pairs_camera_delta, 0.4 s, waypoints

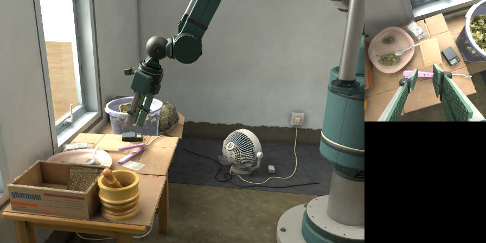R -188 -2 1442, -33 85 40, 43 -24 87, 47. Camera 642, 0 -94 -35

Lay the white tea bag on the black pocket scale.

position x=+8 y=+67 z=-89 rotation rx=-5.5 ry=+11.7 rz=-16.1 grip=+8
